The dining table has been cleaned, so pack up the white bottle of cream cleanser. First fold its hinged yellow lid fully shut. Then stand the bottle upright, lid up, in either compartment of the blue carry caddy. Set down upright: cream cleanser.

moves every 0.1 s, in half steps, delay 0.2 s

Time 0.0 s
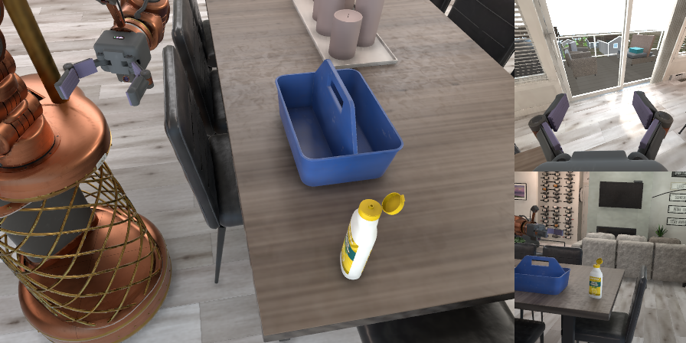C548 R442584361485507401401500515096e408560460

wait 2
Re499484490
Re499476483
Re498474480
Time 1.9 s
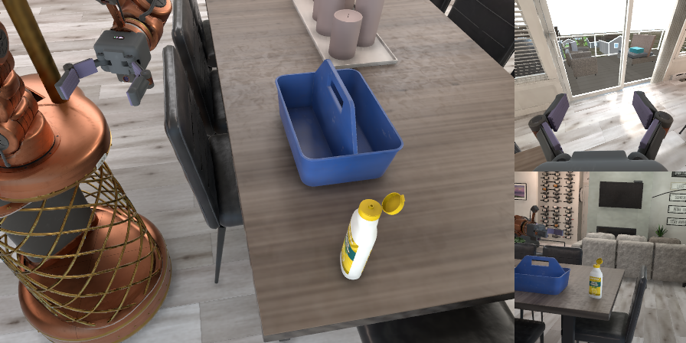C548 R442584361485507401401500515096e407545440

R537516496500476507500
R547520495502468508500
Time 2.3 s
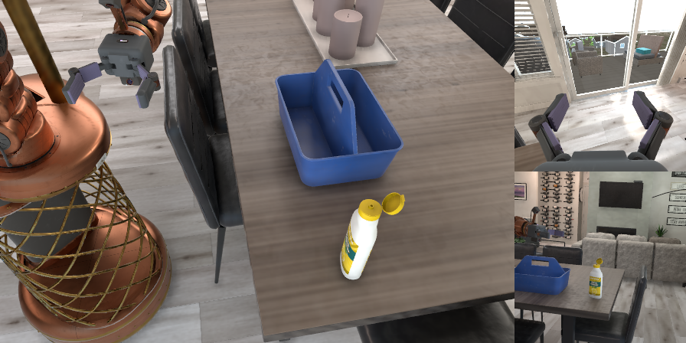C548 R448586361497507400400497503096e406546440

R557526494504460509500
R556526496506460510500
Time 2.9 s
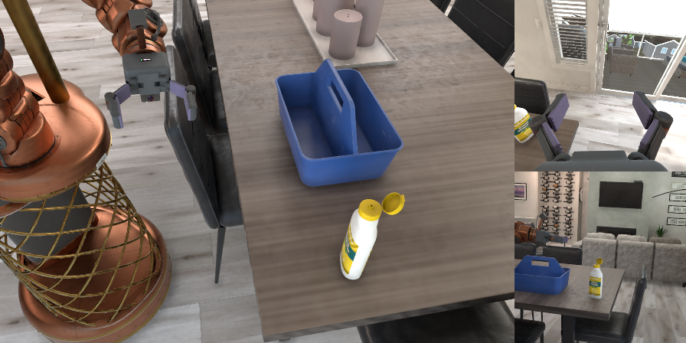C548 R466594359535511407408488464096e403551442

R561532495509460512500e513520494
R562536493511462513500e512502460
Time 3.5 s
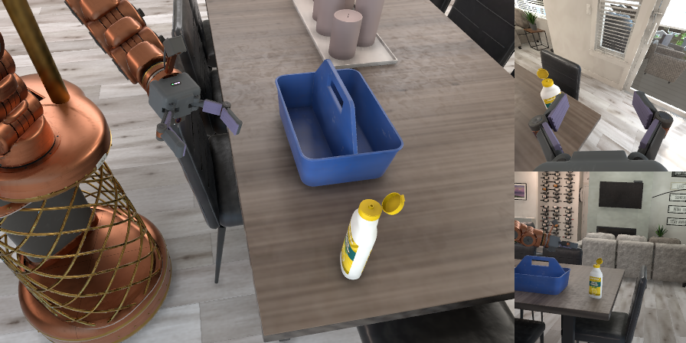C548 R487603357566523429431483430096e408552431

R576536494513466517500
R577538492515466518500e520498377
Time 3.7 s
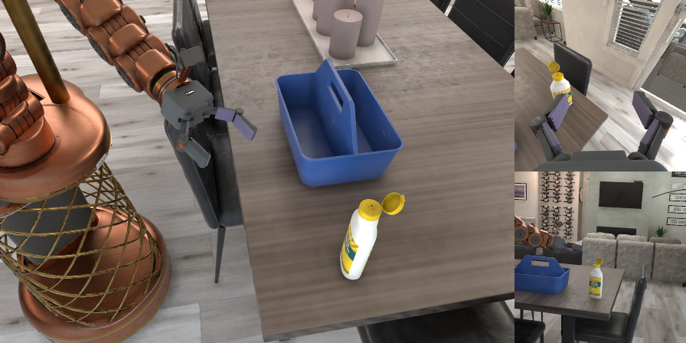C548 R495607357573530438441483421096e410551419

R576538489517468519500e526506381
R575540487517470522500e539516402
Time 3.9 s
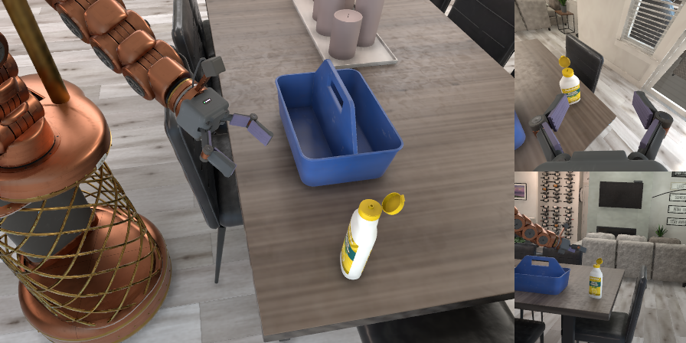C548 R503611357577538448451483415096e414551409

R576542489517472522500e559526432
R572534489518476520500e564528452
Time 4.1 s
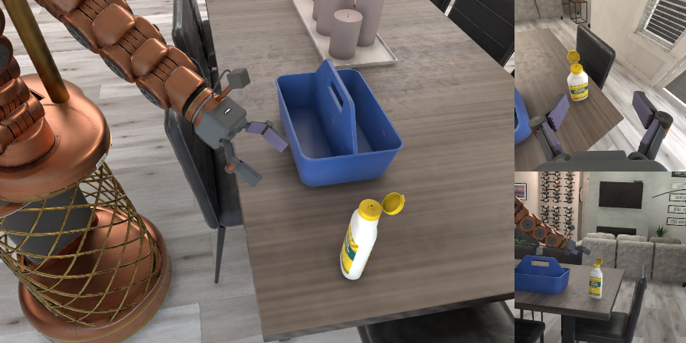C548 R511615356578546459461485409096e418552400

R570528492517478519500
R562528493515480518500
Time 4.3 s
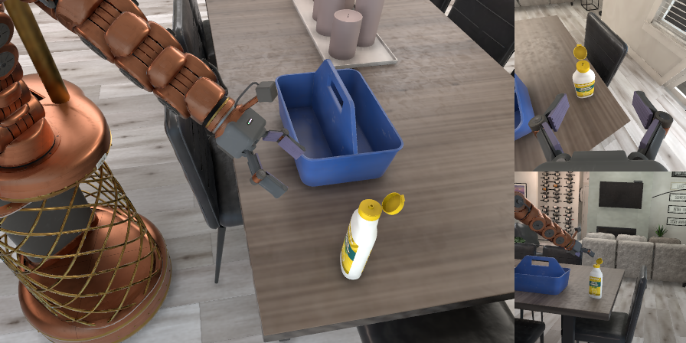C548 R520620355577555468470488405096e426555397

R560528496516482516500
R558526497517484515500
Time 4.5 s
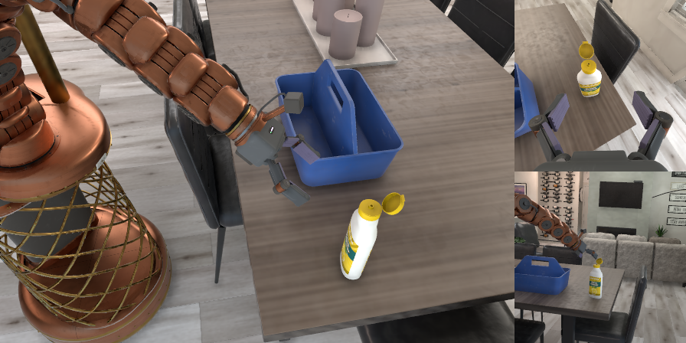C548 R527623354574563476477490403096e433560394

R550524495513486513500
R541522494512488512500
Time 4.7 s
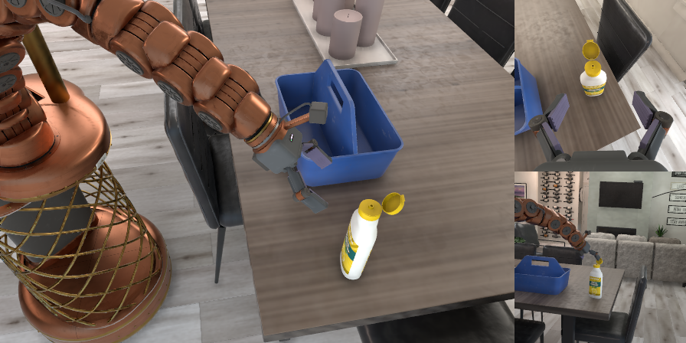C548 R533626354570569483482494402096e438565388

R524516498
R511508502504496500500
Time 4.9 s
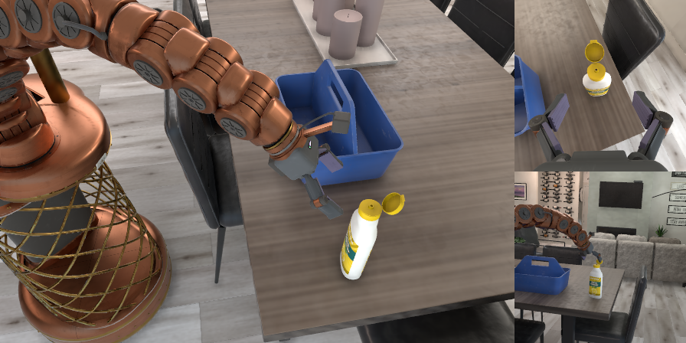C548 R538628353567573489486497401096e442570382

hold
hold
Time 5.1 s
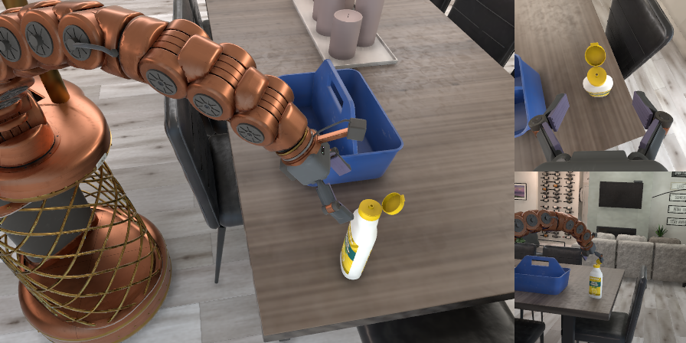C548 R540629353566575491488499401096e443572380

R500502500
hold
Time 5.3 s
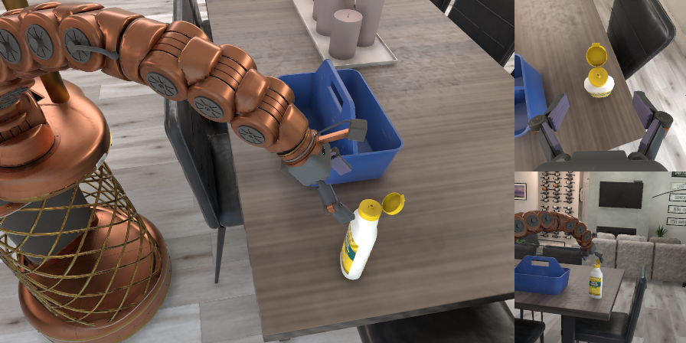C548 R540629353566574492489500401096e443572380

R500502500
R507514500
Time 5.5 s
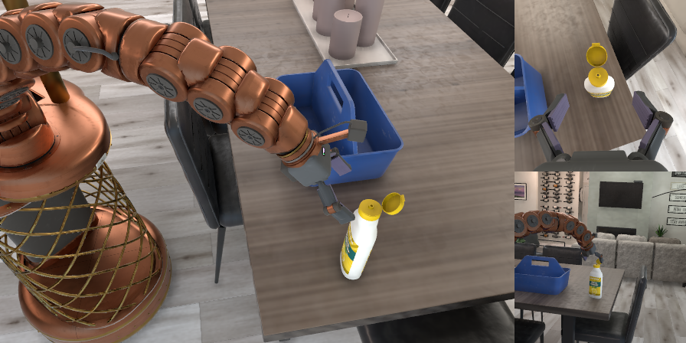C548 R540629353567574492489500401096e443572380

R514530499500498500500
R523550500
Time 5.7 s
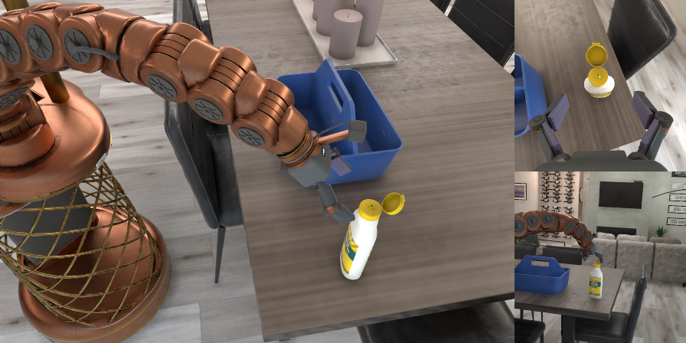C548 R540630353567574492489500401096e444573380

R528558500500498500500
R532564501
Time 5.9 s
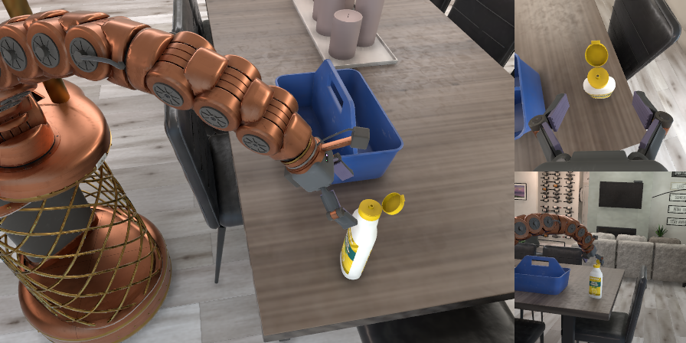C548 R543635353566574493490500401096e446577378

R533566499501498498500
R531556499
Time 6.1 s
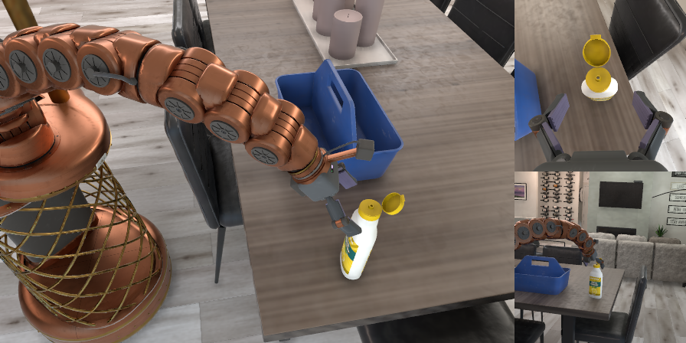C548 R546642353566575493490500400096e449583377

R524548498
R522532499
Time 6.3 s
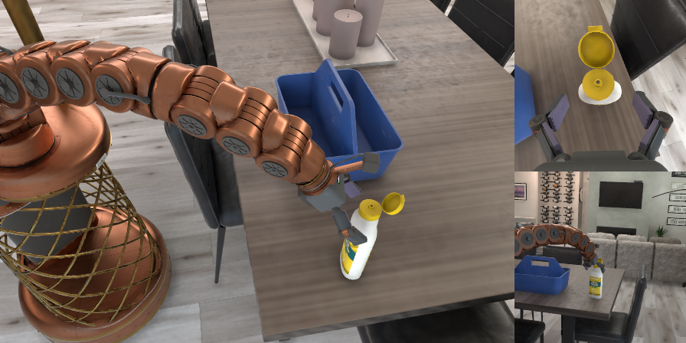C548 R549649353566575494491501400096e452589375

R522522499
R514516499
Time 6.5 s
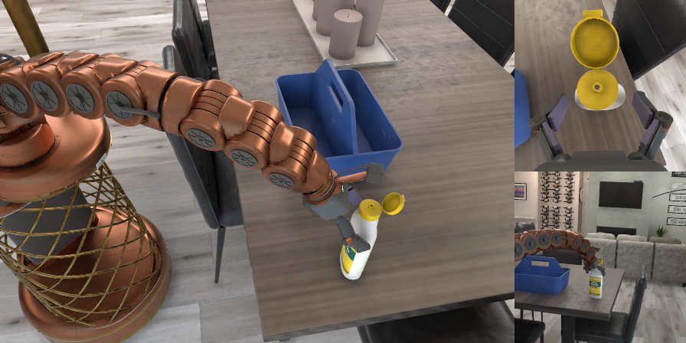C548 R552652352566575494491500400096e454593374

R504508500
hold
